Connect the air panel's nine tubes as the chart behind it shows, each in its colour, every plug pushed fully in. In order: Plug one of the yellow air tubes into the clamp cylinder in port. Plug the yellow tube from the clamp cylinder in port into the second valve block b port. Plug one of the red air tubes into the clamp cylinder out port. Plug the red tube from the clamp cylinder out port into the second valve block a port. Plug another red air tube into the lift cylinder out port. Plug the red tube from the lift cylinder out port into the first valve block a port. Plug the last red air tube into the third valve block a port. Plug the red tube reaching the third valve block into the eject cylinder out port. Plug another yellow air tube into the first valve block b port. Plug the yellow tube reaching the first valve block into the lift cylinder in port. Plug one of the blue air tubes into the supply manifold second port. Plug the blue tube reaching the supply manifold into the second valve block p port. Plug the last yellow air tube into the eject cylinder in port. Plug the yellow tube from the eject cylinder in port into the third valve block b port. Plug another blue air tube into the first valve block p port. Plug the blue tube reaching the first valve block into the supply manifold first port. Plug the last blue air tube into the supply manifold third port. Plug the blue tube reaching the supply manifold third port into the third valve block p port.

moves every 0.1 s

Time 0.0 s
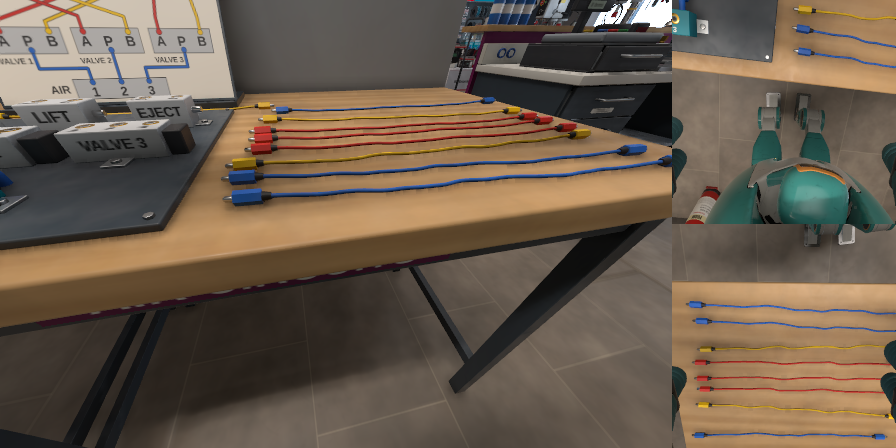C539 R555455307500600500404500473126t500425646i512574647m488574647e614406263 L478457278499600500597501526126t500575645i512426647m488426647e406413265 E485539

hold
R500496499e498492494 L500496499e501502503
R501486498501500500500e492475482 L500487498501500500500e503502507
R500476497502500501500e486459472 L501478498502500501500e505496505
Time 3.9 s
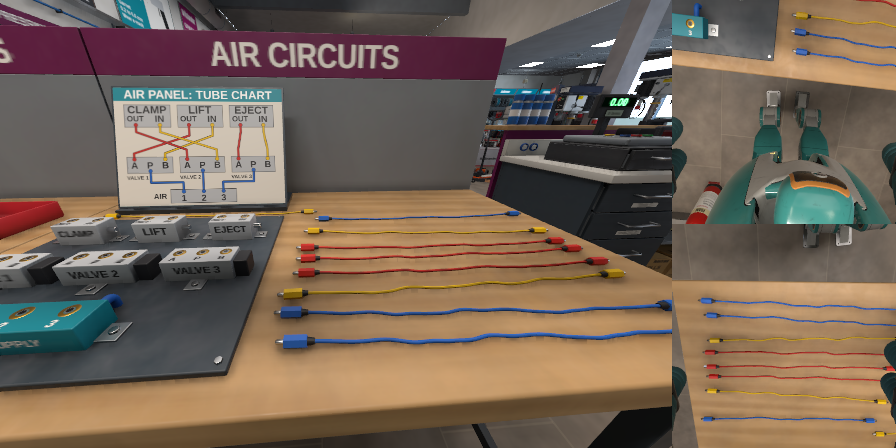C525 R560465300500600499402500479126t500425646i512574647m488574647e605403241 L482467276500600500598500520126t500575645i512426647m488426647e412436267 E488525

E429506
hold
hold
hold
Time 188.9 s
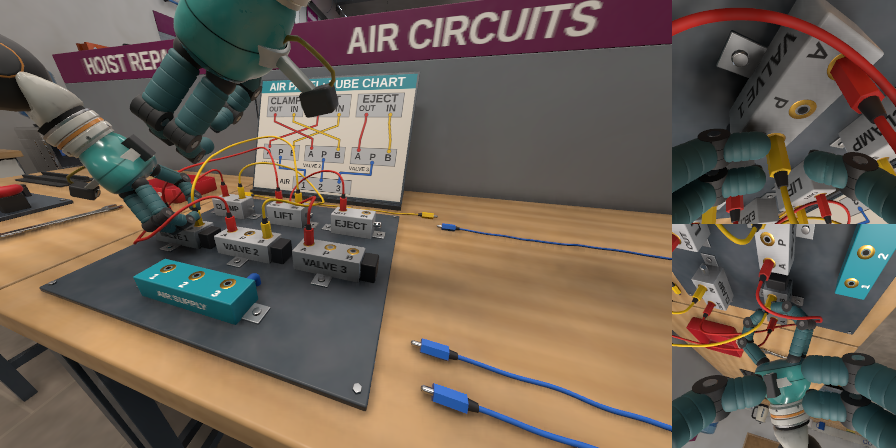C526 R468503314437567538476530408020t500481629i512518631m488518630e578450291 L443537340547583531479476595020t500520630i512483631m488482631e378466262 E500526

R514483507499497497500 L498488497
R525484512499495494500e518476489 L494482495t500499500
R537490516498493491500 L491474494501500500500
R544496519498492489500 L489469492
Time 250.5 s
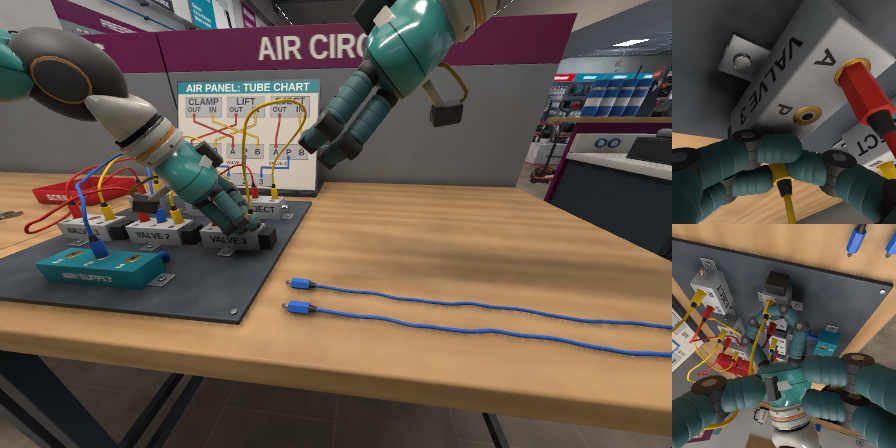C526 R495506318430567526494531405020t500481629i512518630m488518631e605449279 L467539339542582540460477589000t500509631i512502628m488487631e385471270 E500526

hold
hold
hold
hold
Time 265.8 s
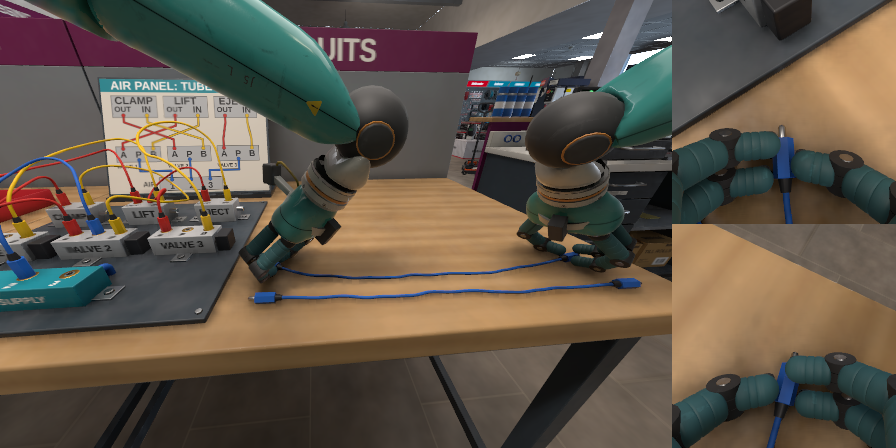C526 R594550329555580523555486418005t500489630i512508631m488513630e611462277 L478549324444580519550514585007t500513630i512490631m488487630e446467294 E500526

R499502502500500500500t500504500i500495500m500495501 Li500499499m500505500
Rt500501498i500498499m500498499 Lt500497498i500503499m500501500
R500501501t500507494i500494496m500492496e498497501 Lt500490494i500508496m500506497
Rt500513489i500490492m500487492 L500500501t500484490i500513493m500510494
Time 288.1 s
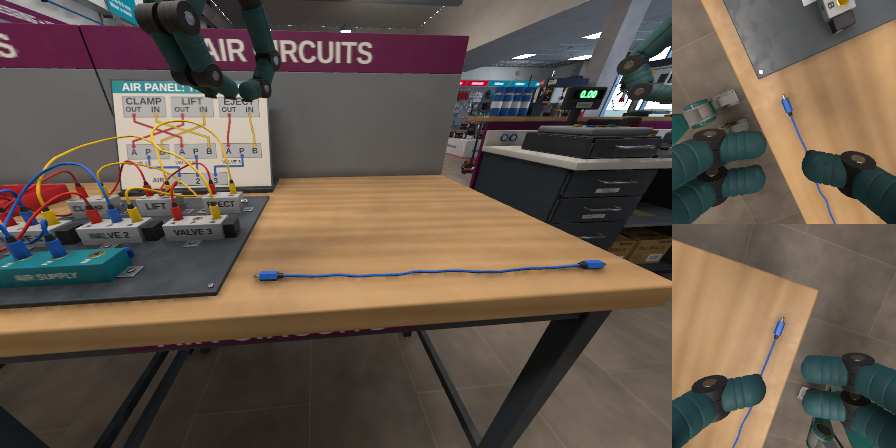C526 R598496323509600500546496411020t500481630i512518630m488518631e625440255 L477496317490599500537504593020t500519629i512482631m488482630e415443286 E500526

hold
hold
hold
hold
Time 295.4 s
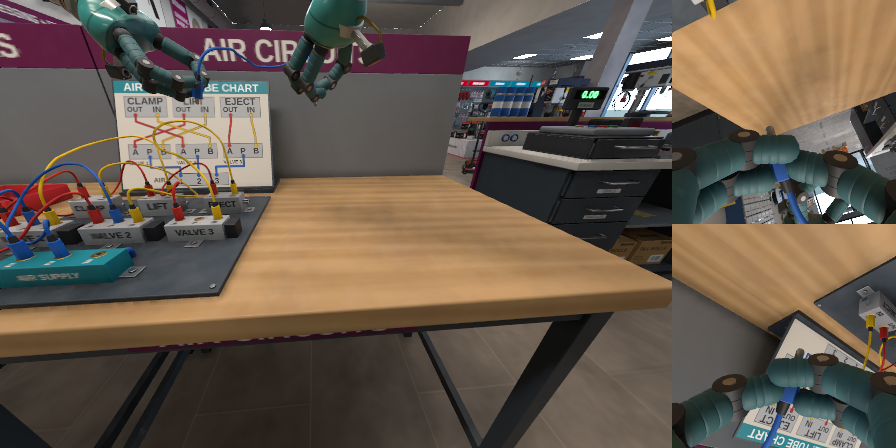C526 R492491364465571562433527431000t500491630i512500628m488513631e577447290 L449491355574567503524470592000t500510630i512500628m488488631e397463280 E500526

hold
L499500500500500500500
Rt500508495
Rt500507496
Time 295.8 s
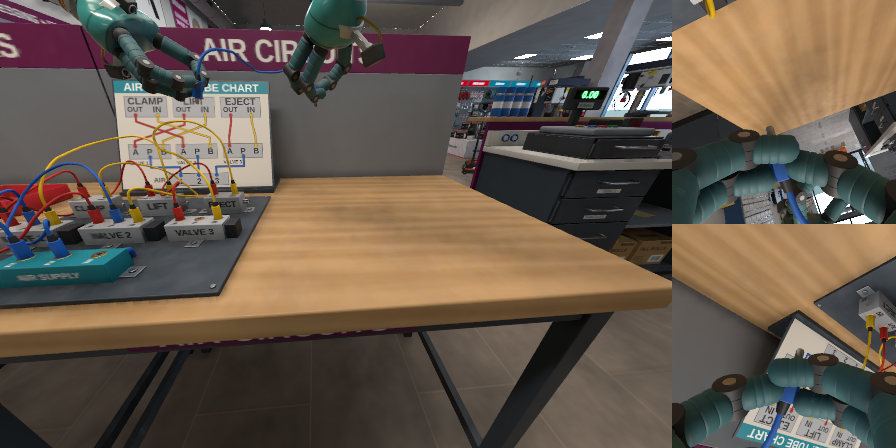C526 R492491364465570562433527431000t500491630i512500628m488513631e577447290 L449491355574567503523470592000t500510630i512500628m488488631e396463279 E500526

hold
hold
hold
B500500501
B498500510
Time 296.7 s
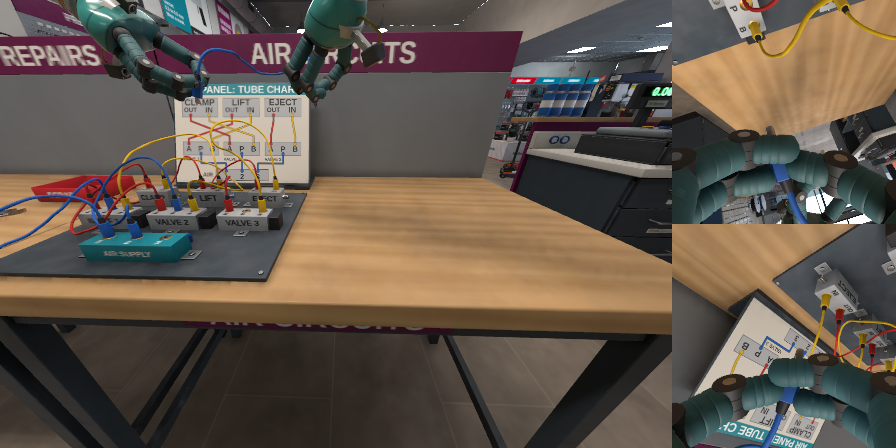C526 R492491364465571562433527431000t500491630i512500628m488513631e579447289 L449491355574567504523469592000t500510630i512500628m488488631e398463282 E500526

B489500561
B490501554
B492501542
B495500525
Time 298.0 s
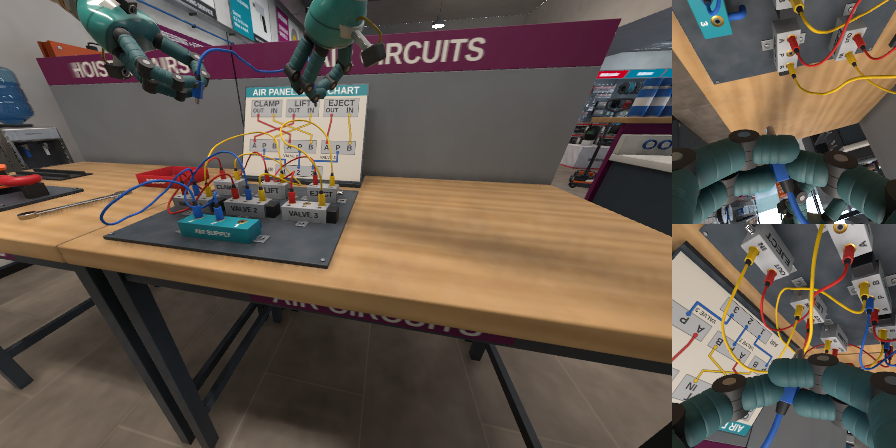C526 R492491364465570562433527431000t500491630i512500628m488513631e577447290 L449491355574567503523470592000t500510630i512500628m488488631e396463279 E500526

hold
R498508500 L503508501
R497518501 L506517503
R495531503500500499500 L508527504
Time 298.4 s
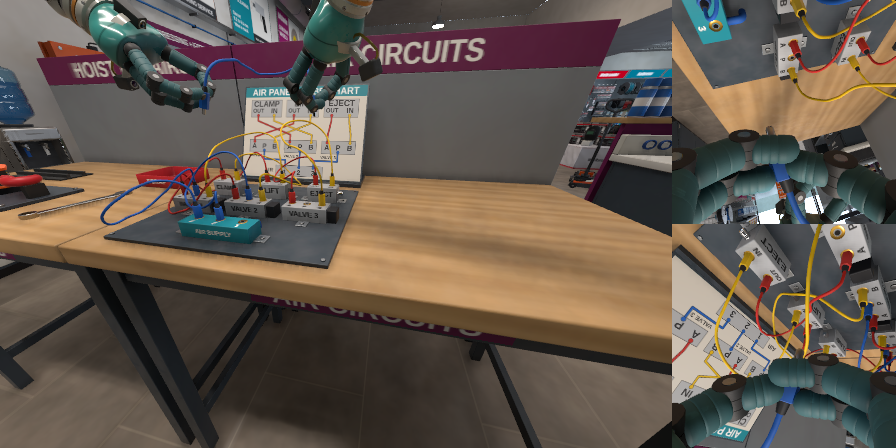C526 R491496365465571562433527431000t500491630i512500628m488513631e577449291 L451496356574567503523470592000t500510630i512500628m488488631e397465280 E500526

R493539503 L509531505
R492545503501500499500 L508526504
R492545503 L505515503
R492544503e488522503 L503507501
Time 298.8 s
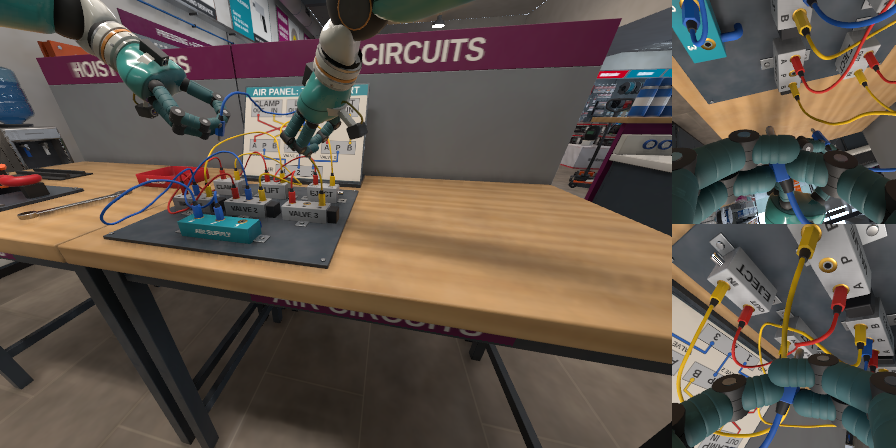C526 R488513366466571562433528431000t500491630i512500628m488513631e572459293 L454505357574567503523469592000t500510630i512500628m488488631e399470281 E500526

R493543502500500499500
R495537501
R497531501t500509494m500490496
R499521501
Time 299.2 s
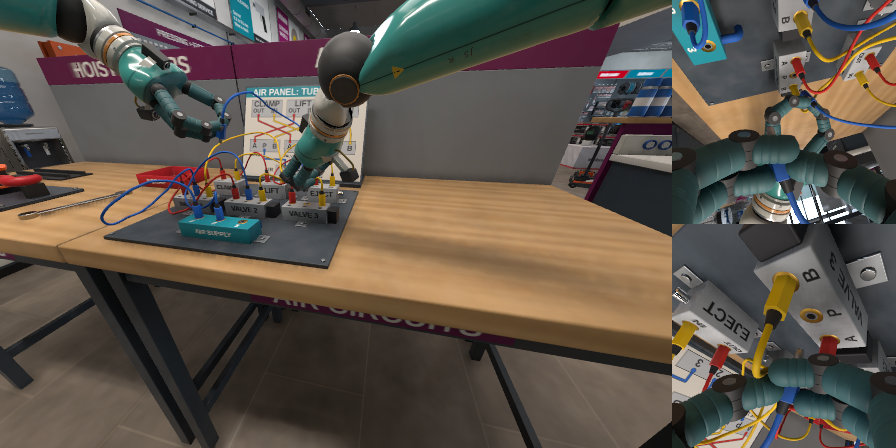C526 R485531366466571562433528431000t500491630i512500628m488513632e568468294 L454506357574567503523469592000t500510630i512500628m488488631e399471281 E500526

R500513500t500510493i500497498m500489495
R500506499t500509494
Ri500498498m500490495
hold
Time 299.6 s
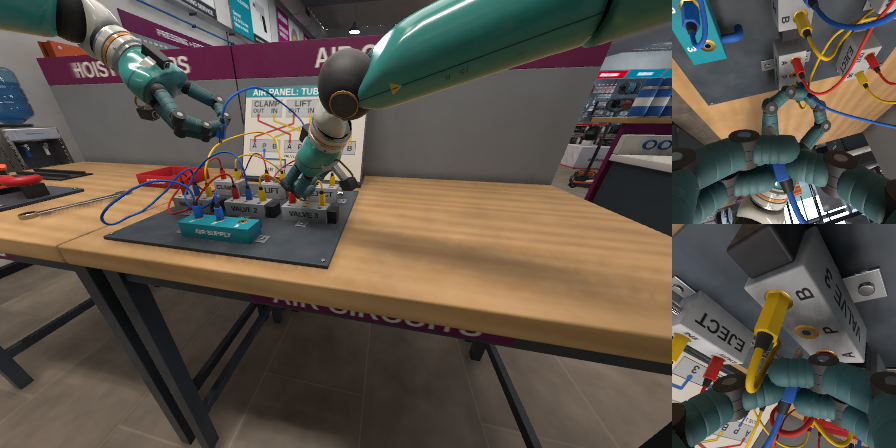C526 R485533366466571562433529431000t500491630i512500628m488513632e567471294 L454506357574567503523469592000t500510630i512500628m488488631e399471281 E500526

hold
Lt500493497m500512493
hold
R500502500 Lt500493496m500513492
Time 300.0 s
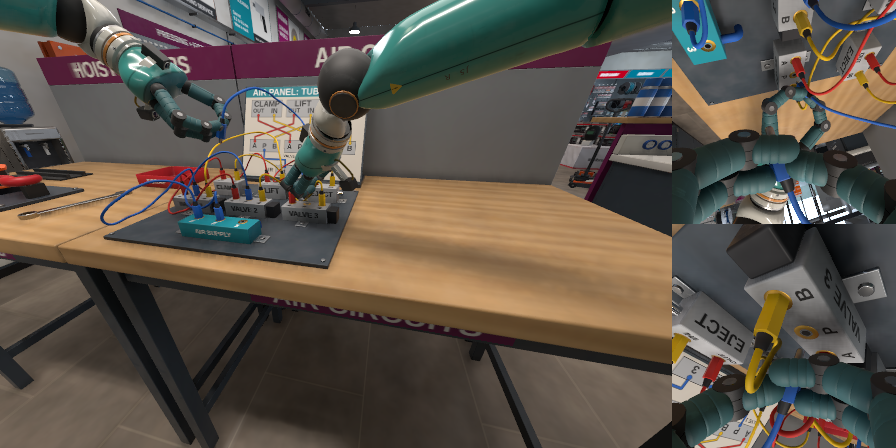C526 R485533366466571562433529431000t500491630i512500628m488513632e567471294 L454506357574567503523469592000t500510630i512500628m488488631e399471281 E500526

R500506500500499501500 Lt500491494i500503498m500514491
R500509500 Lt500489493i500504497m500516490
R500508500 Lt500491494i500503498m500514491
R500506500 Lt500494496i500501499m500512492
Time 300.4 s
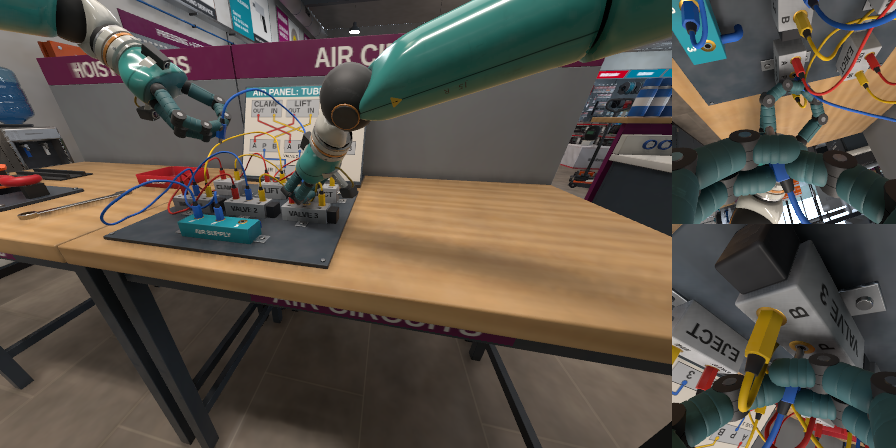C526 R485536366465571562434528431000t500491630i512500628m488513632e567473294 L454506357574567503523469592000t500509630i512500628m488488631e399471281 E500526

R501505499
R502505498i500497498m500489494
R503505496t500511492i500495497m500487493 L500500500m500512493
R503504495t500513491m500486493 Lt500493496m500513492
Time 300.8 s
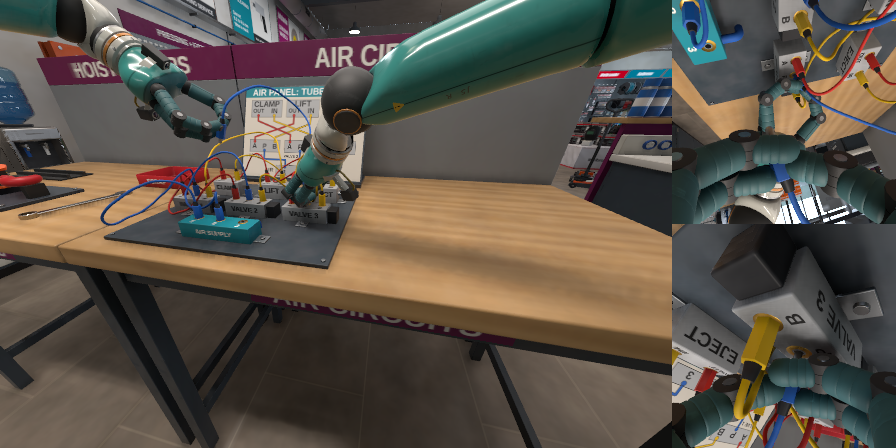C526 R485537366465570562434528431000t500492630i512500628m488513632e568474293 L454506357574567503523469592000t500510630i512500628m488488631e399471281 E500526

R504505495t500514490i500493496m500485492
R504505495t500516488i500492494m500483490 Lm500512493
R504506495497500499500t500517486i500491493m500482489
R503508496495501497500e495494501
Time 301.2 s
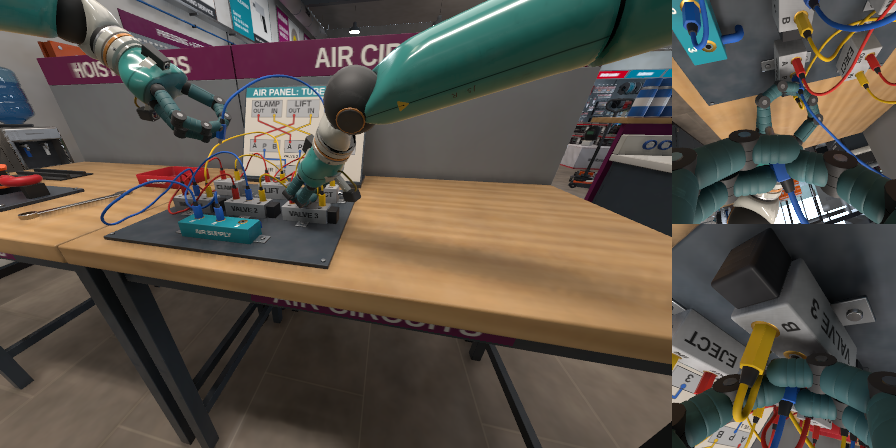C526 R486537364465571561434527430000t500492630i512499628m488513632e569474293 L454506357574567503523470592000t500510630i512500628m488488631e399471281 E500526

R503509497492501495500t500517487
R502511497490500494500
R502513497489500494500
R502513497490500495500
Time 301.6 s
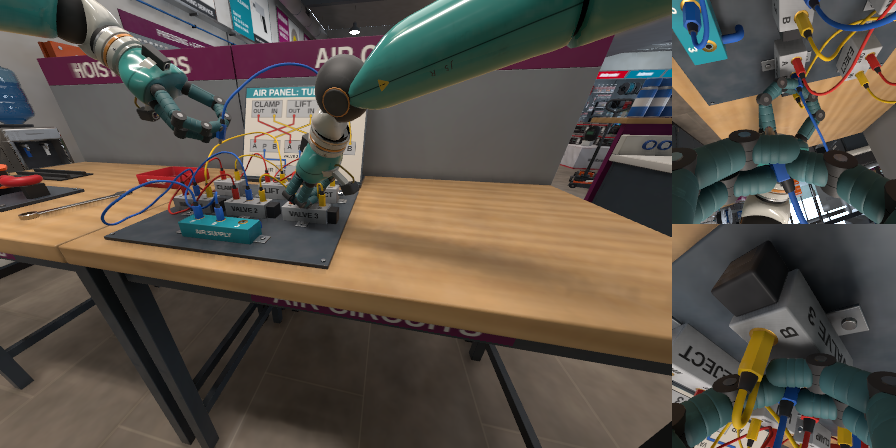C526 R486539365471581552435523427000t500492630i512498628m488513632e564471294 L454506357574567503523470592000t500510630i512500628m488488631e399471281 E500526

R502510497
hold
hold
hold
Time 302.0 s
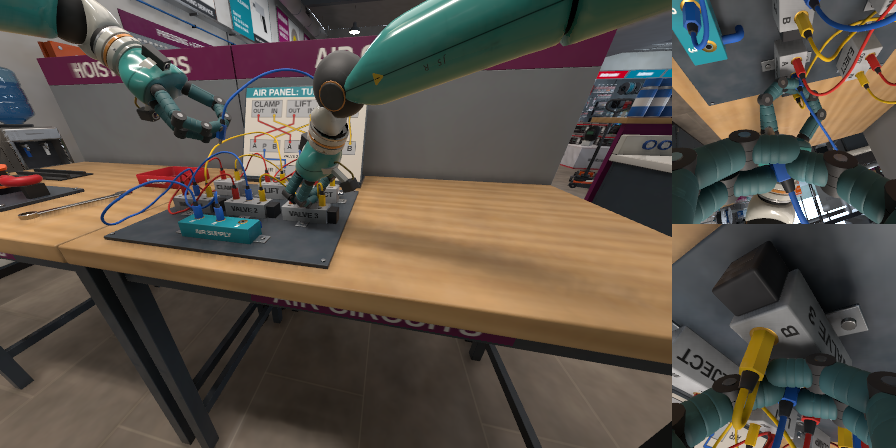C526 R486538365471582550436522427000t500491630i512498628m488513632e562471294 L454506357574567503523470592000t500510630i512500628m488489631e399471281 E500526

hold
hold
R502509496m500482490
R502507497t500515489i500495495m500484491
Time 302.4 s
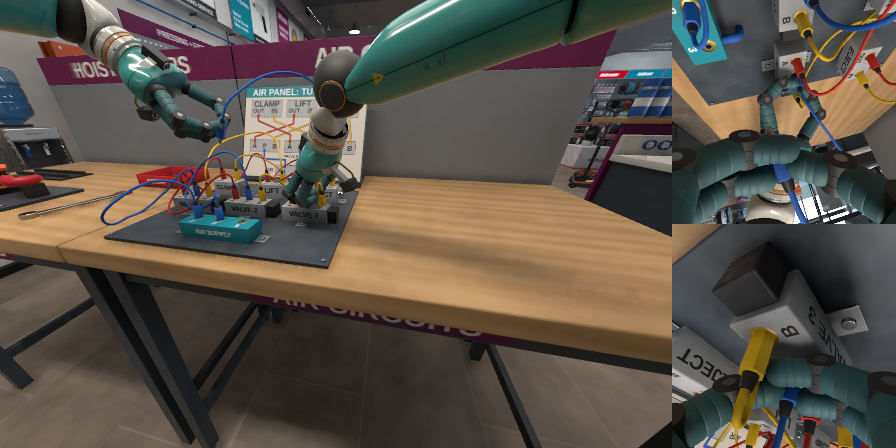C526 R486538365471582550436522427000t500491630i512498628m488513632e562471294 L454506357574567503523470592000t500510630i512500628m488488631e399471281 E500526

R501505498t500504495i500505499m500493495
R501503498t500493499i500512501m500502498 Lt500491495i500502499m500513493
R501501499t500489501i500518502m500504499 Lt500490493i500503498m500514491
R501498500t500489502i500515503m500505500 Lt500489493i500504498m500515491
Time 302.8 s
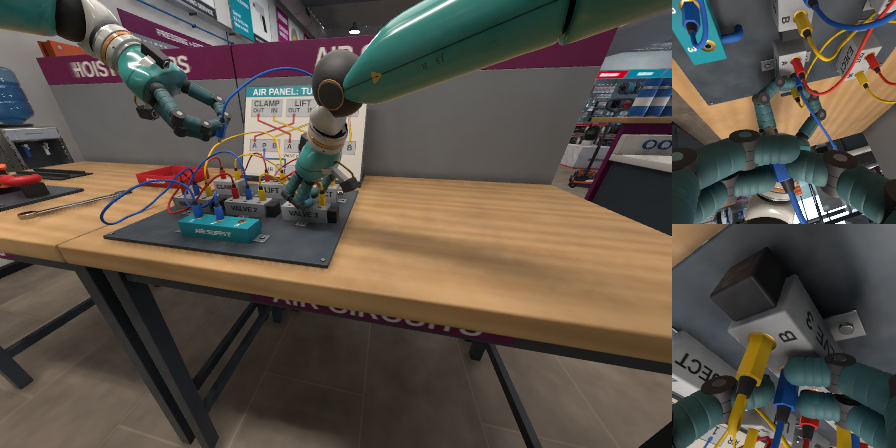C526 R487539364472583549436522427013t500484629i512511629m488516630e562471294 L454505357574567503523469592000t500510630i512501628m488488631e399470281 E500526

R500496501t500492501i500510502 Lt500492495i500501499m500513492
R500496501t500495500 Lt500493496m500512493
R500494500501500500500m500501500
R501488497501500501500m500499500 L500502499499499500500t500492495
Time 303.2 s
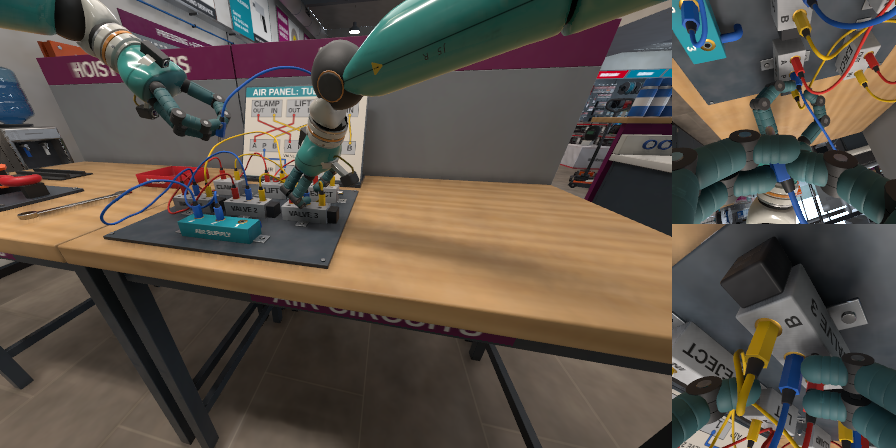C526 R486536364472582550436522427024t500477630i512518630m488518631e562469294 L454505357574567504523469592000t500510630i512500628m488488631e399470281 E500526

R503483494501499501500t500500499m500499500 L501501497499497500500t500491494i500502498m500514492
R506475491t500502499 L502501493499491501500t500489492i500504497m500515490
R506469487 L504502488499484502500
R506463486t500503500 L506502482499478502500t500491494i500502498m500514491
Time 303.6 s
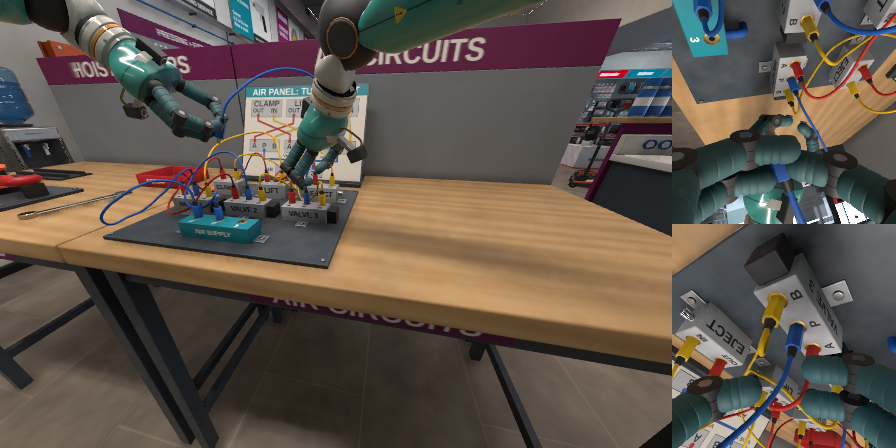C526 R489524360471581550436523426022t500479629i512518631m488518631e569462294 L455506354571569516507471595000t500510630i512501627m488488631e391470275 E500526

R506460486e515472496 L507502479499475502500t500493496i500500499m500512493
R505463482501496501500 L508503479499475502500i500501499
R502471475502491502500t500501500 L509506481499476501500
R499482466503484504500 L509516487499481500500t500491495i500502499m500513492
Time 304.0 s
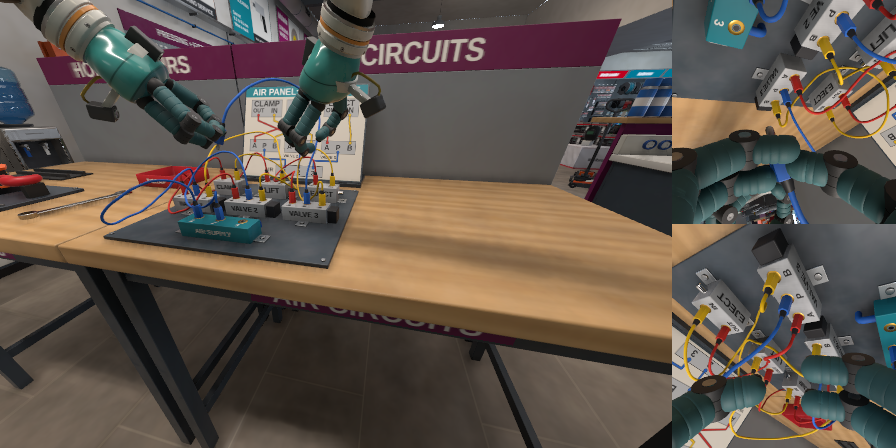C526 R490508350464579550443524421020t500481629i512518631m488518631e577452291 L458508346559570540472471592000t500510630i512500627m488488631e379462263 E500526

R495490458505478505500 L509528493499488500500t500490493i500503498m500514491
R494497455506476506500e534503490 L508539500499494500500t500489493i500504498m500515491
R494498454506475506500e531503489 L507544504t500490494i500503499m500514492
R495498459505477505500e525504490 L504541504t500493496i500500499m500512493
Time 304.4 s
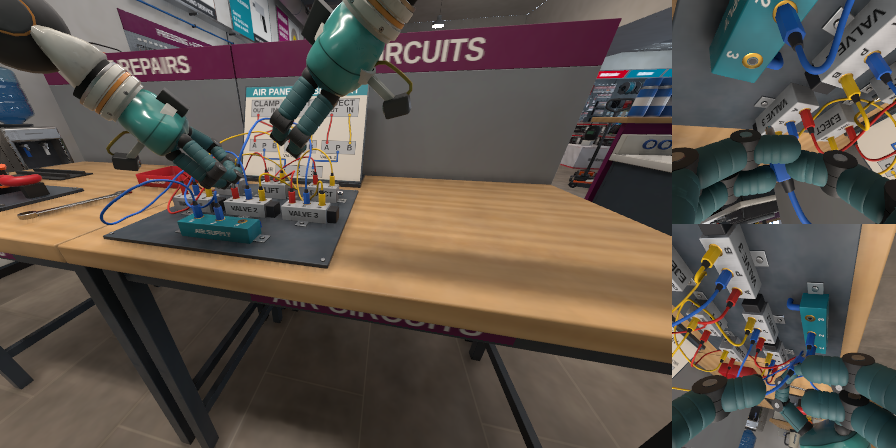C526 R488506330442571540472528408020t500481629i512518631m488518631e592452287 L461525346555571544465472589000t500510630i512501628m488488631e380466264 E500526

R495498465505480505500e519505492 L502534502i500500499
R496500478503487504500 L501524501t500491494i500502498m500513492
R498501489501494502500 L500515500t500492495i500501499m500512493
L499507500t500491494i500502499m500514492
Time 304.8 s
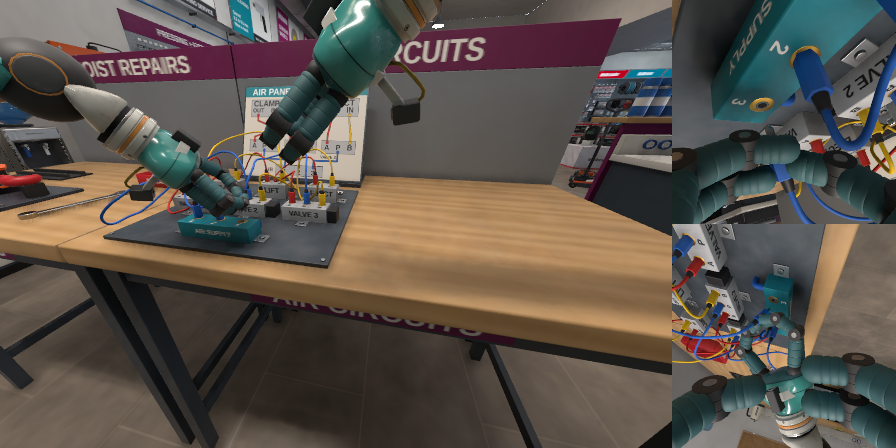C526 R486505322433567533485531406020t500481629i512518631m488518631e597454285 L462533346555571544465472589000t500510630i512500627m488488631e382472266 E500526

R500500499 Lt500489493i500504498m500515491
hold
Li500503498
Lt500493495i500501499m500512493
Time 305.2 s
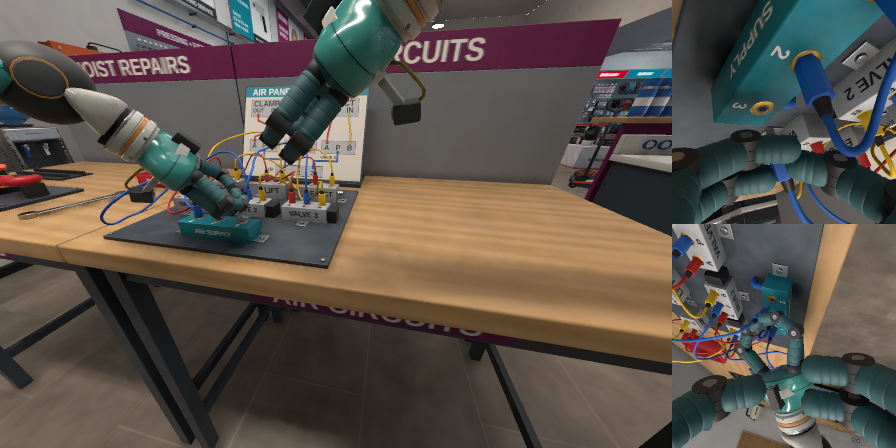C526 R486505321433567532485531406020t500481629i512518631m488518631e597454285 L462534346555571544465472589000t500510630i512501628m488488631e382472266 E500526

hold
hold
Lt500491495m500513493
Lt500490494i500503498m500514492
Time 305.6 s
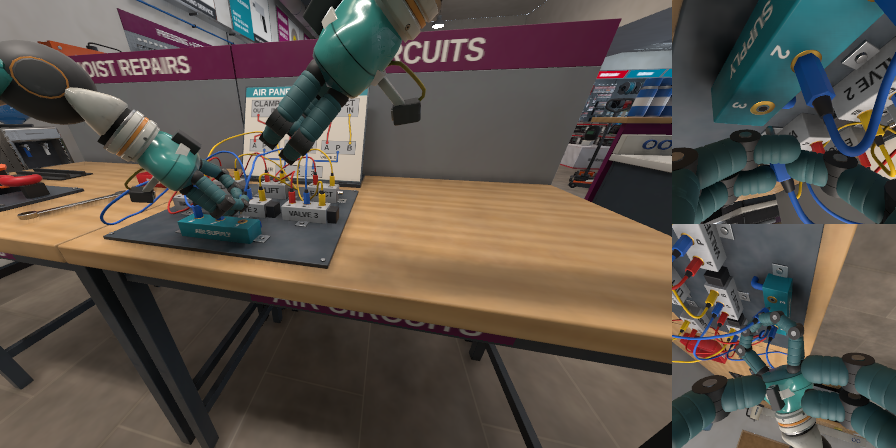C526 R486505321433567532485531406020t500481629i512518631m488517631e597454285 L462534346555571544465472589000t500510630i512501628m488488631e382472266 E500526

hold
Lt500492495i500501499m500512493
L501504500
L501507500
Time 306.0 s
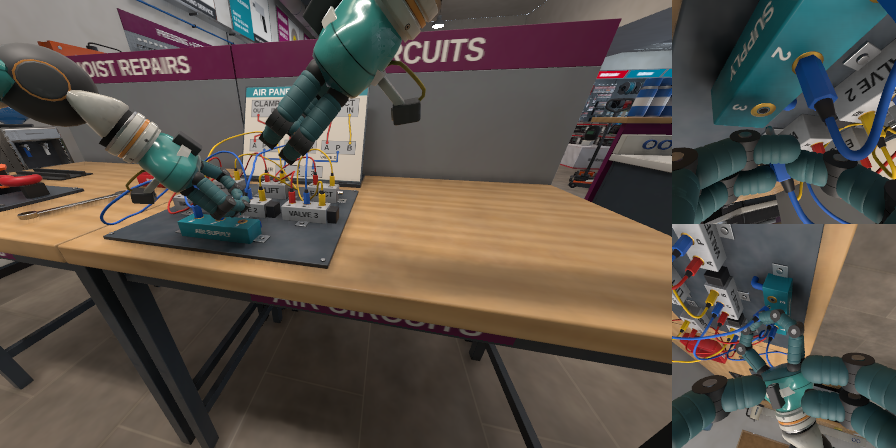C526 R486505321433567532485531406020t500481629i512518631m488518631e597454285 L462535346555571544465472589000t500510630i512501628m488488631e382472266 E500526

L500509500
L500508500
L500507499
L500506499
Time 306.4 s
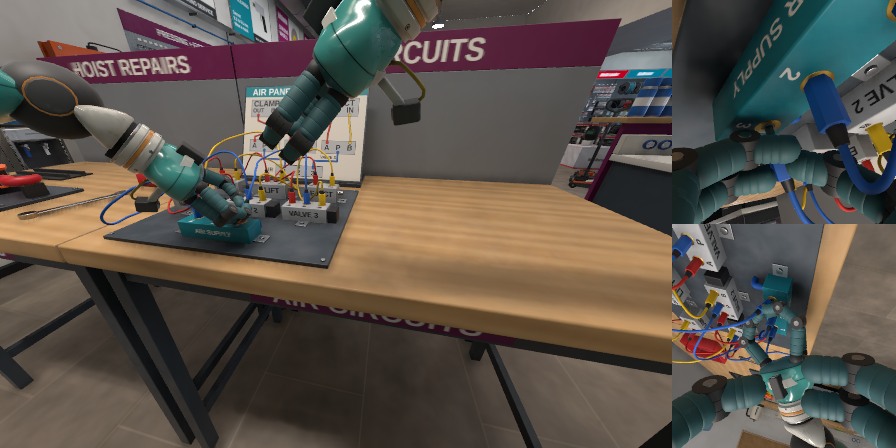C526 R486505321433567532485531406020t500481629i512518631m488517631e597454285 L462538346556570544465471589000t500510630i512501628m488488631e382474266 E500526

L498505499
L497504498t500491494i500502499m500514492
L495505497t500489493i500504498m500515491
L494505496t500487491i500505497m500516490
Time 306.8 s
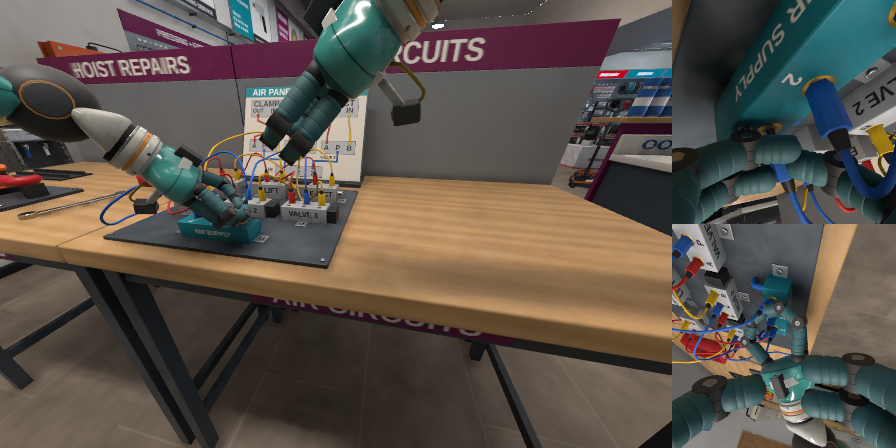C526 R486505321433567532485531406020t500481629i512518631m488518631e597454285 L462538346556570544465471589000t500510630i512501628m488489631e382474266 E500526

L494505495t500485490i500506496m500517489
R499500500 L494505495t500484489i500507495m500518489
L494506496498500502500t500483488m500519488
L494508497496500504500
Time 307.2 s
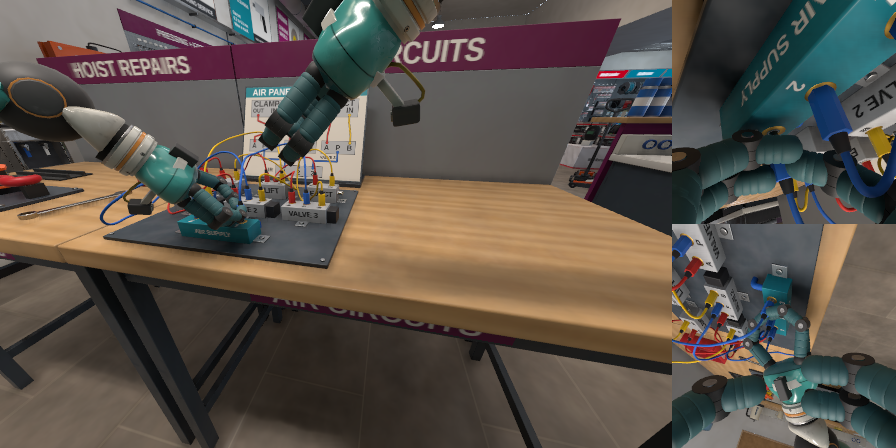C526 R486505321433567532485531406020t500481629i512518631m488517631e597454285 L461538345556570544466471589000t500510630i512502628m488489631e381474265 E500526

L495510497494500507500
L496511497493500508500
L495513497492500509500
L495514496492500509500
